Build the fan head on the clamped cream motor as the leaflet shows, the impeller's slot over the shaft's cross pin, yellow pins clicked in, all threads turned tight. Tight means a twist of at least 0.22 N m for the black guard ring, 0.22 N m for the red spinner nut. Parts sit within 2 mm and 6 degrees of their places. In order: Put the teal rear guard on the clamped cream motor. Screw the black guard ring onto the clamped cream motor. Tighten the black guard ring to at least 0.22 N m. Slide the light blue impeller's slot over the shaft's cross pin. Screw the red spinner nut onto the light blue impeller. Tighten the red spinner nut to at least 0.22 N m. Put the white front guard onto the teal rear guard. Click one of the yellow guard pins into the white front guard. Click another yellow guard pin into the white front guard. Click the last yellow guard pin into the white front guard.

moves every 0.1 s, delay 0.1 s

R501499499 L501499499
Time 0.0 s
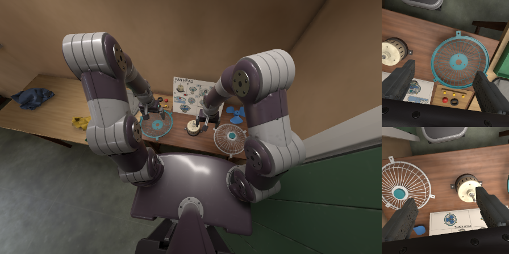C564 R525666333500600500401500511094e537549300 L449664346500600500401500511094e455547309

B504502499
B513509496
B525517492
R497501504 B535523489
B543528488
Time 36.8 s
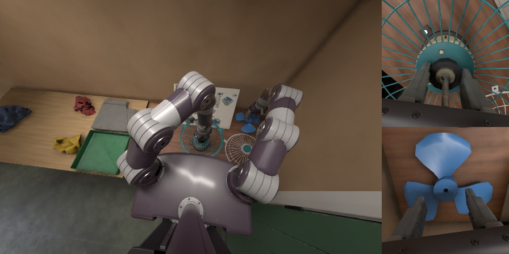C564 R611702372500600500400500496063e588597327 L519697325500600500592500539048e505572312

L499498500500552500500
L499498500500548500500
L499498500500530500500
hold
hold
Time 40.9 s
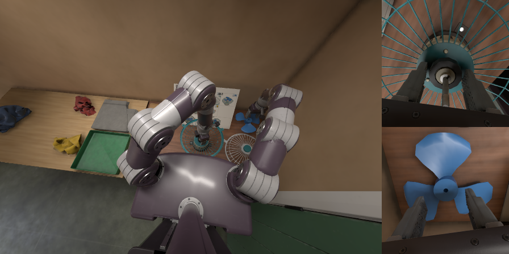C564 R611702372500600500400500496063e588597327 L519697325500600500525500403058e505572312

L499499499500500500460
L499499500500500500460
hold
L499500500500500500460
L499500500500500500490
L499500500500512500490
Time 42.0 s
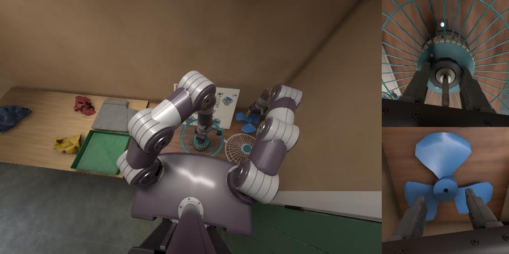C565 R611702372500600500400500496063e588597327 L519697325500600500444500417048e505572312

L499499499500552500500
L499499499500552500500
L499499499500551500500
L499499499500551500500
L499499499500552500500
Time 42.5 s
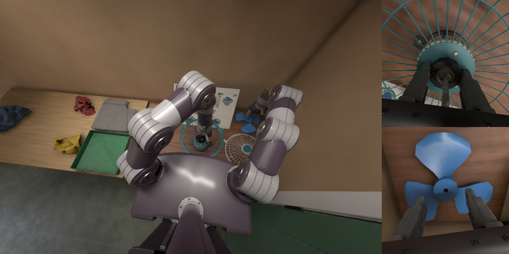C565 R611702372500600500400500496063e588597327 L519697325500600500400500502048e505572312

L499499499500552500500
L499499499500552500500
L498499499500552500500
L498499499500552500500
L498499499500551500500
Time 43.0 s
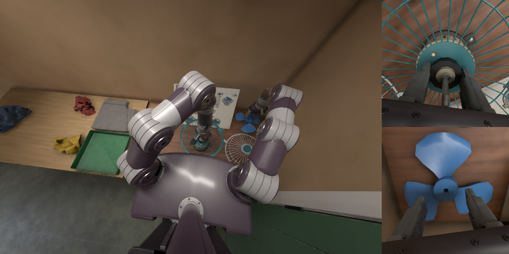C564 R611702372500600500400500496063e588597327 L519697325500600500458500591048e505572312

L498499499500552500500
L498499499500552500500
L498499499500552500500
L498498500500552500500
L498498500500552500500
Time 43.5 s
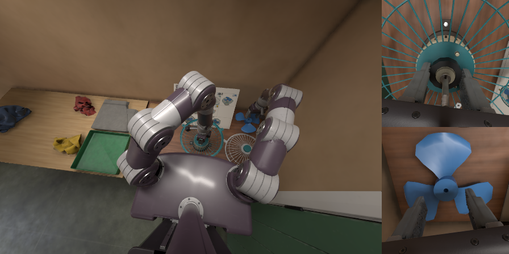C564 R611702372500600500400500496063e588597327 L519697325500600500546500589048e505572312

L498498500500551500500
L498498500500551500500
L498498500500552500500
L498498500500552500500
L499498500500552500500
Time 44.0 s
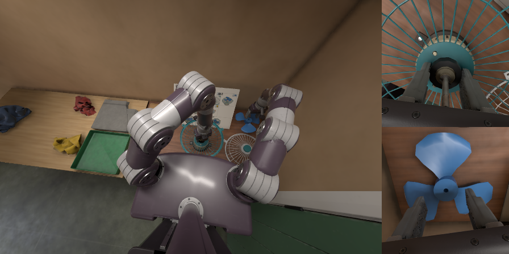C564 R611702372500600500400500496063e588597327 L519697325500600500600500509048e505572312

L499498500500540500500
L499498500501518500500
L499498500501504500500
hold
hold
L499498500500500500510
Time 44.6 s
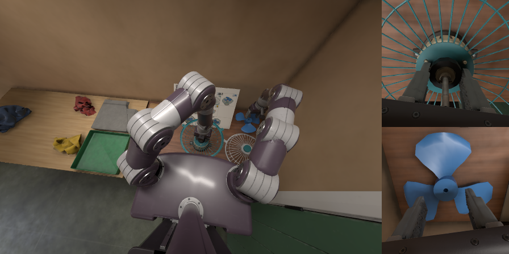C564 R611702372500600500400500496063e588597327 L519697325500600500596500473048e505573312

hold
hold
hold
L499499499500488500500
L499499499500467500500
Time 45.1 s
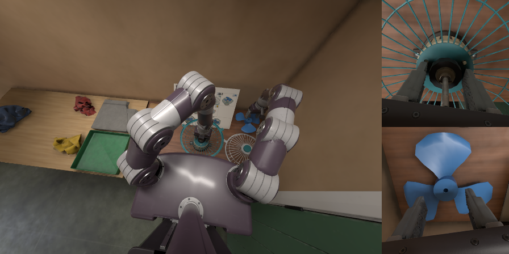C564 R611702372500600500400500496063e588597327 L519697325500600500597500476058e505572312

L499499499501452500500
L498500499501448500500
L499500499500448500500
L499499500500448500500
L499499499500448500500
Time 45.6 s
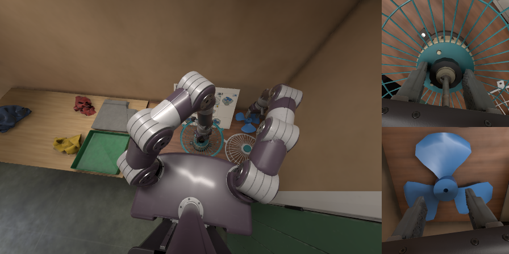C564 R611702372500600500400500496063e588597327 L519697325500600500578500562058e505572311

L499499499500448500500
L499499499500448500500
L499500499500449500500
L499500499500449500500
L499499499500448500500
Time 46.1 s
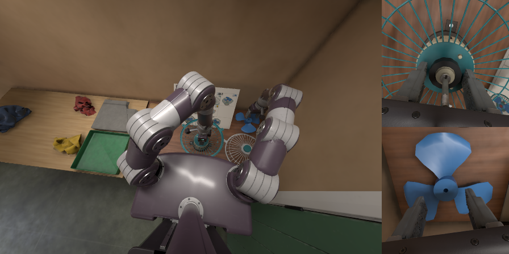C564 R611702372500600500400500496063e588597327 L519697325500600500489500599058e505572311

L499499500500448499500
L499499500500448499500
L499499499500448500500
L499499499500448500500
L499499499500449500500
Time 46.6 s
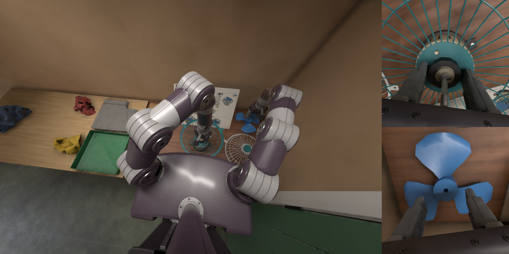C564 R611702372500600500400500496063e588597327 L519697325500600500410500544058e505572311

L499499499500449500500
L499499499500448500500
L499499499500448500500
L499500499500448500500
L500500499500448499500
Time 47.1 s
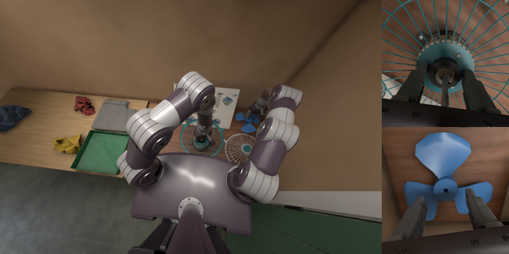C564 R611702372500600500400500496063e588597327 L519697325500600500415500447058e505572311

L499499500500448499500
L499499500500449500500
L499499499500449500500
L499499498500448500500
L499499499500460500500
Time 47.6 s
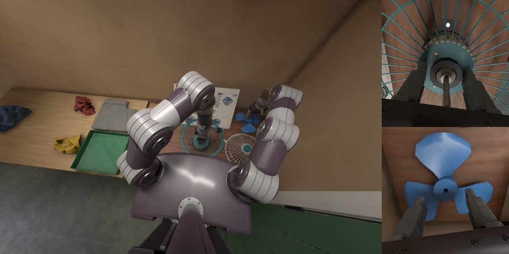C564 R611702372500600500400500496063e588597327 L519697325501600500499500400058e505572312

L499500499500482500500
hold
L499499499501500500500
L499499499501500500460
L499499500500500500460
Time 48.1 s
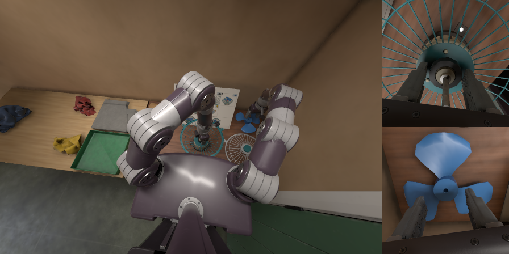C564 R611702372500600500400500496063e588597327 L519697325500600500525500403058e505572311

L499499500500500500460
L499499500500501500490
L499499500500513500490
L499499500500534500490
L499499500500548500500
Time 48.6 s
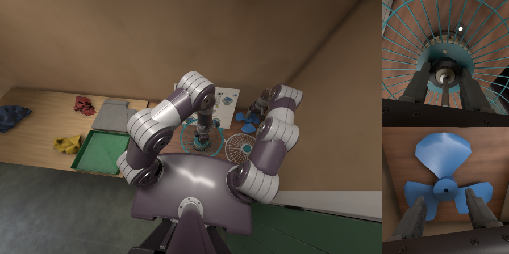C564 R611702372500600500400500496063e588597327 L519697326500600500510500400048e505572312

L499499499500553500500
L499499499500554500500
L499499499500553500500
L499499499500553500500
L499499499500553500500
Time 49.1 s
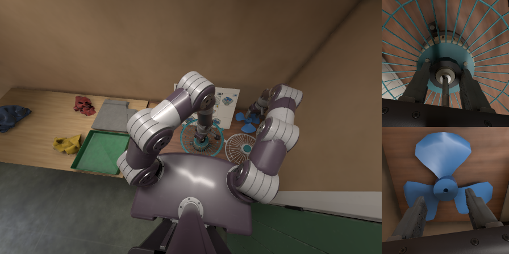C565 R611702372500600500400500496063e588597327 L519697325500600500421500439048e505572311

L499499499500553500500
L499499499500554500500
L499499499500554500500
L499499499500553500500
L499498499500553500500
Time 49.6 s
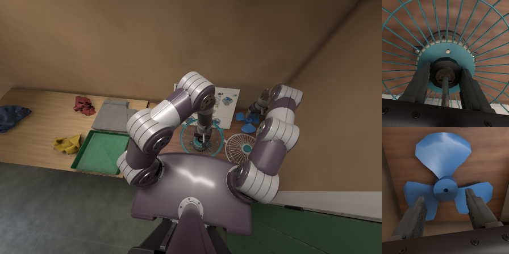C565 R611702372500600500400500496063e588597327 L519697325500600500407500537048e505573311

L499498499500553500500
L498498499500553500500
L498498499500553500500
L498498499500540500500
L498498499500519500500
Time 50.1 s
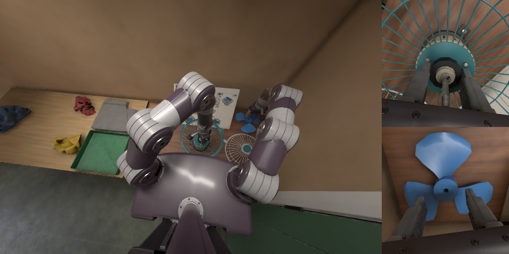C565 R611702372500600500400500496063e588597327 L519697325500600500481500598048e505573311

hold
hold
L498498499500506500500
L498498499500510500500
hold
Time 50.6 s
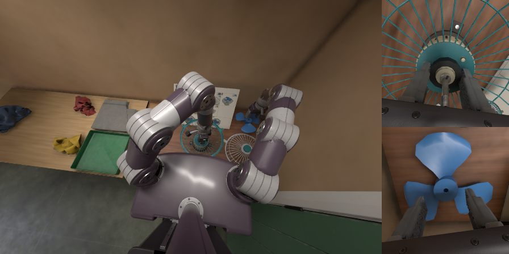C565 R611702372500600500400500496063e588597327 L519697325500600500494500600048e505573311

L499498500500504500500
hold
hold
L499498500500502500510
L499498500500502500509
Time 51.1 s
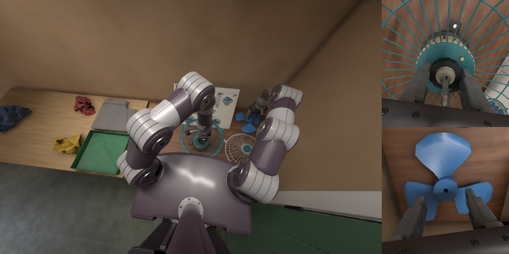C564 R611702372500600500400500496063e588597327 L519697325500600500497500600048e505573311

hold
hold
R499500499 L499497499
R499507499500501500500 L499487498
R498515499500502499500 L499475499
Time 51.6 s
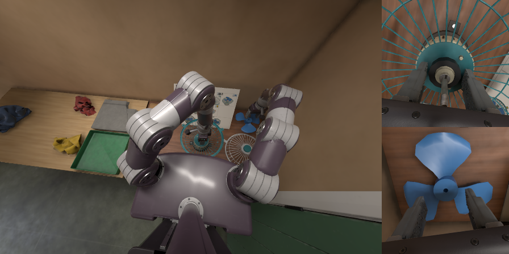C564 R611703372500600500400500496063e588599327 L519696325500600500499500600057e504570310

R498517500 L499467499
R498516500 L497466500500499500500
R499514499500500500500 L487472506500494500500
R499512499 L476481512500489500500
R499507499 L468493518500485500500
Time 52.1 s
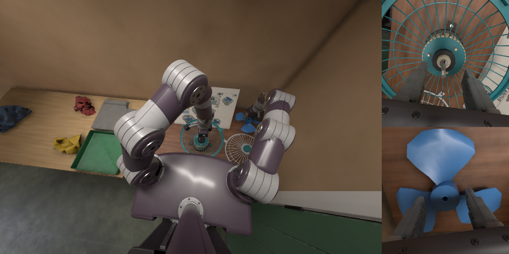C564 R611712372500600500400500498063e588607328 L516680328501600501493499600057e494558307

R499502499500500500460 L463502521499482501500
R499499499500500500460 L461505522499481501500
R499498499501500500460 L461506522500481501497
R499498499501500500490 L461506521501482501500
R499498499500500500490 L461506522501482501500
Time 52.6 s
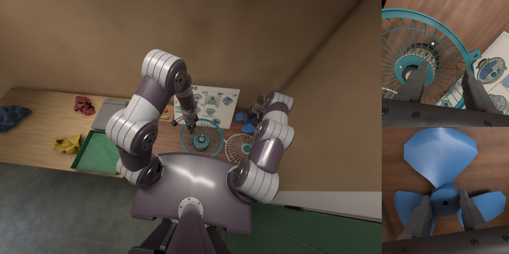C565 R611714372500600500400500498044e588608328 L496681339501600499461501592054e482559316

R499498499500500500490 L461506522501481500500
L461506522501481500500
L461506522500481501500
L461506523500481501497
L461507522501482501500
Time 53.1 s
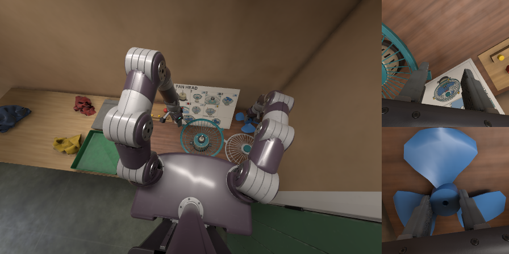C565 R611714372500600500400500498044e589607328 L475685351501600499431501573054e468563324

L462507523501482501500
L466508525500481501500
L470510526500481501500
L475513529501481501500
R500499499 L481516531501481501500
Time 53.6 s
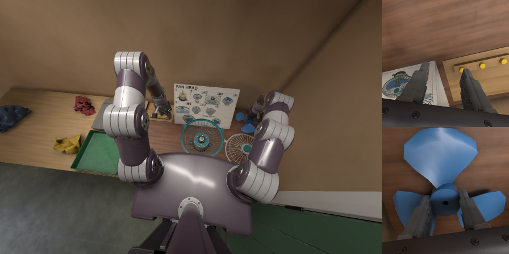C565 R611714372500600500400500498044e589607328 L456690365501600500410501544051e457572332

L487519534501481501500
L491521536501482500497
L494522538501482500500
L495522537501482500500
L496519532501484500500
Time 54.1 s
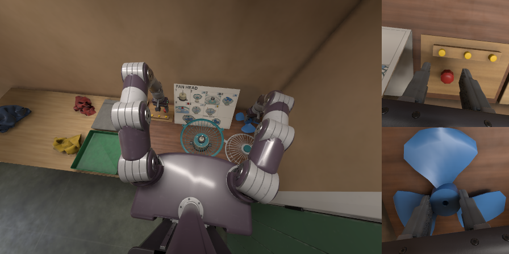C565 R611714372500600500400500498044e589607328 L450701384500600499401500511048e453591342

L497514525501488500500
L498508513501493500500
hold
L500500500
hold
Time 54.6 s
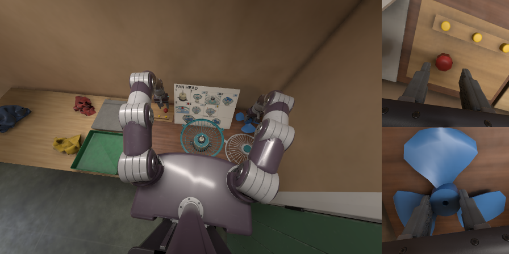C565 R611714371500600500400500498044e589607327 L449706393500600500400500496048e453599344

R499497499
R499485498
R498473495500501499500
R493467484500503500500
R487466471499504500500
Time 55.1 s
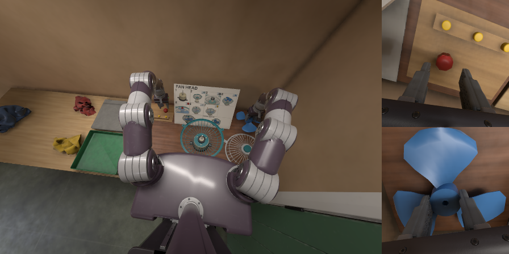C565 R610706370501600501400501499044e588596326 L449706393500600500400500496048e453599344

R484467463499505500500
R482470460499506501500
R482472459499507501500
R481472459499507501500
R476472461499507501500
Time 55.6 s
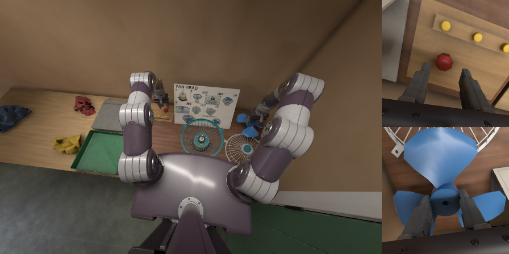C565 R602690350501600501401501510044e584571315 L449706393500600500400500496048e453599344

R470474465499507501500
R463477472499507500500
R457481478499507500500
R452484484499506501500
R450487489499506501500 L500499499500499500500
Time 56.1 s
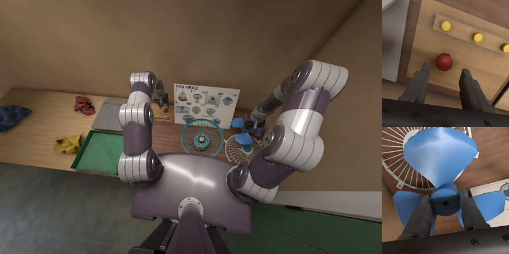C564 R583678334501600501403501523044e570556306 L449706394500600500400500496048e453599344

R449488492499506501500 L500501499500496500500
R448489493500506501500 L500504499500492500500
R448491493500507501500 L501506499500488500500
R448494493500507502500 L501506500501486501500
R448496493500506502500 L501507500501485501500
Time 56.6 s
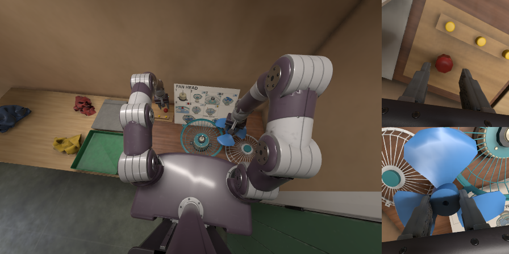C564 R555672330502600500406501535044e552551301 L449709394500600500402500481048e454602345

R448497492500506501500 L502508499500486500500
R448498492500506501500 L501511499500489500500
R449499493500506502500 L500514499501493500500
R456499494499505502500 L500515499
R465499494499504501500 L501514500
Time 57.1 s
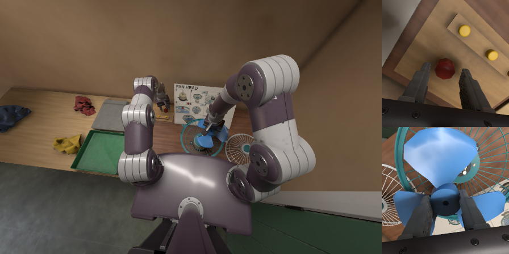C564 R527671326501600500411501546044e536551298 L450716394500600500408500462048e454608345

R480500496500503501500 L501508499500500500500
hold
R500499499
L501499499500500500460
L501499499500500500460
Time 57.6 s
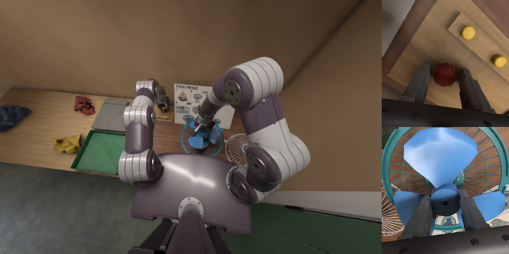C564 R520671325500600500413500549044e533552298 L450719394500600500408500462048e454611346

L500499499500500500463
hold
hold
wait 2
L501498499
R501499499 L502497499
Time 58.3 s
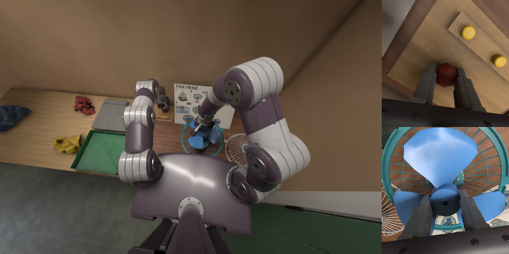C565 R520671325500600500413500549044e533552298 L450719394500600500408500462031e454611346

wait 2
R501499499
hold
R501500499
R501503498500499500500
R501507498
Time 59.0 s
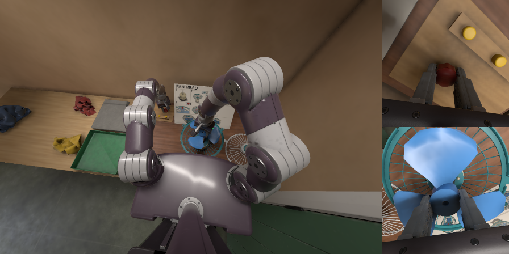C564 R520672325500600500412500548044e533552298 L450718394500600500408500462031e454610346

R501508499
R501508499
R501508498
R501507499
R500504499
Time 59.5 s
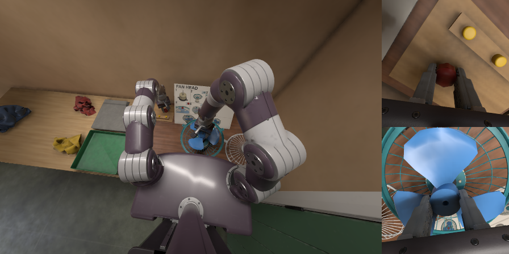C564 R520677325500600500412501548044e532555301 L450718394500600500408500462031e454610346

hold
hold
R501508499
R501516499
R500515499
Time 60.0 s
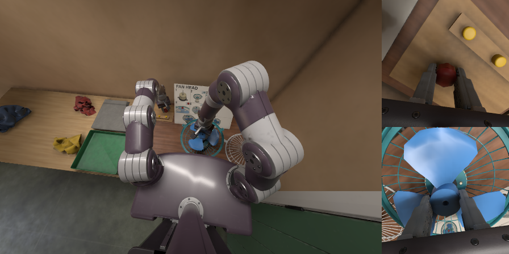C565 R520682324501600499412501548044e530559304 L450718394500600500408500462031e454610346

R500511499
R501509499
R501508499
R500504499
L501499499
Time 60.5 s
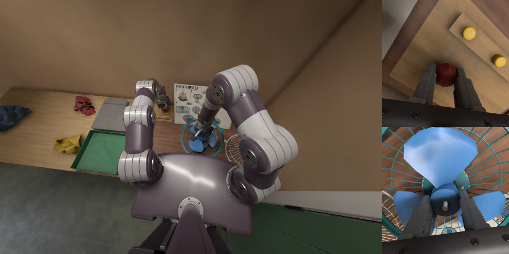C564 R520686325500600500412500548044e529562306 L450718394500600500408500462031e454610346

hold
hold
R500502499500500500512 L500499499
hold
hold
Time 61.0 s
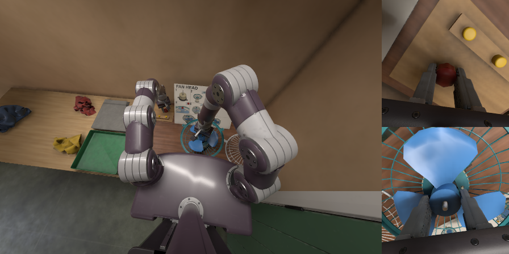C564 R520686325500600500412500548055e529563307 L450719394500600500408500462031e454610346

hold
R501498499 L500496499
R503487499 L501485497501499500500
R507476498500499500500 L501473493500497500500
R524480495500496500500 L503464481499491500500
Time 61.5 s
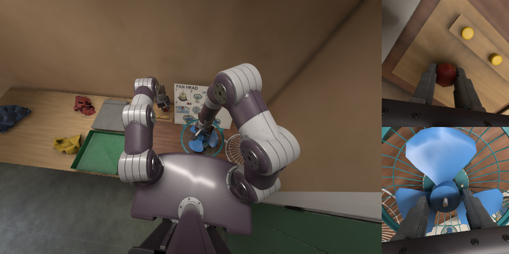C565 R522681324500600500412500547056e532558303 L450713392500600501409500460031e455603344

R542492492500494500503 L504461471500486500500
R551501491500493500500 L505462466499483500500
R553505492500493500500 L505463464498482500500
R554506492500493499500 L505464464499482500500
R554506491500492499500 L507466465499482500500
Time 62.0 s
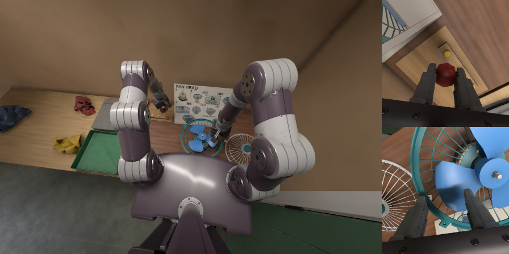C565 R548681321499600500406499535059e549556305 L453692375500600502425501433031e456577335

R553508490500492499500 L512470465498482500500
R553509490500493499503e541508501 L519475466498482500500
R553511491500493500500e541512494 L526481468499481500500e508486490
R552513491500492500503e539515490 L531487469499481500500e519481486
R551515490500492499500e540516493 L536491471500482500500e523486485
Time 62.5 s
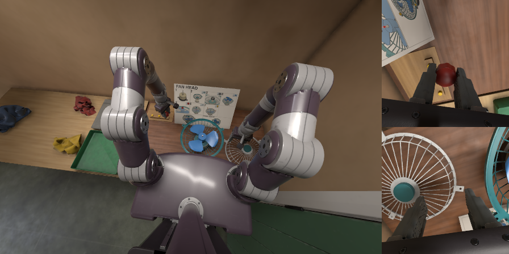C564 R576687317499600500402499521063e572561305 L464680358499600501453500412031e463561325

R549516490500493499500e540517496 L541495471499482499500e525491486
R543515492501494499500 L543497472499482499500e527495486
R534513493501495499500 L543498473500482499500
R519507495500497499500 L542498472500482499500
L542497472499481499500
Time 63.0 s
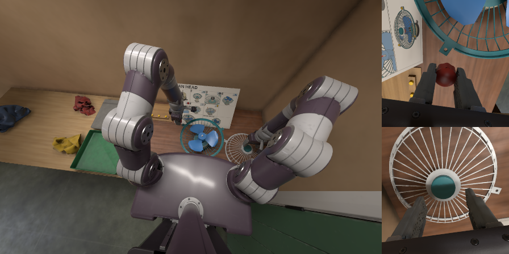C564 R595694314499600500401499511063e588568304 L488678344499600501486501401031e478556316

L542498473499482499500
L542498473499482499500
L543497472500482499500
L542497473500482499500
L536498477499484499500
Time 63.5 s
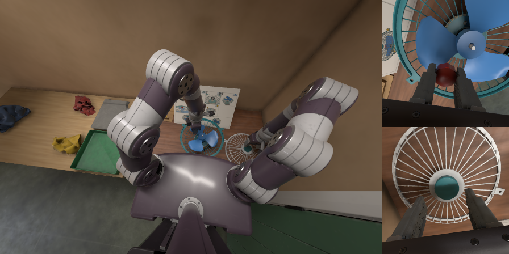C564 R596694314500600500401500511063e588568304 L512676330499600501521501402031e493556307

L528499482499488499500
L515499489500494499500
L504499495500498499500
R499499499
hold
